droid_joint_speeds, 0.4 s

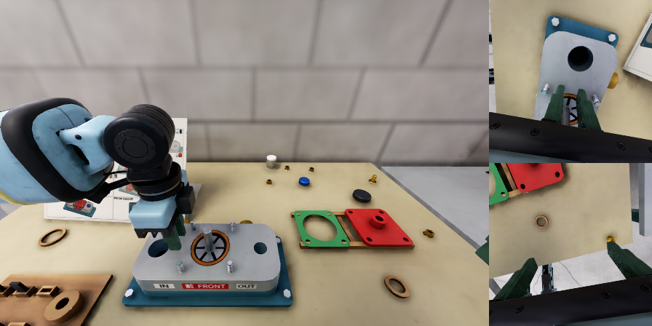R joints 154 79 -89 122 -68 113 -130, 370 -390 184, 0 -1 -100, -5 -100 1, 110. L joints 136 36 -86 113 103 -96 -11, 452 129 113, 0 -1 -100, 100 1 0, 20. Torso joints 304. Base. Camera 236 0 408, 86 0 -51, 0 -100 0

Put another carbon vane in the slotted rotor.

[0.00, 0.00, 0.00, 0.00, 0.00, 0.00, 0.00, 0.00, -0.01, 0.72, 0.04, 0.31, 0.01, -0.11, -0.41, 0.82, 0.000, 0.000, 0.000, 0.000]
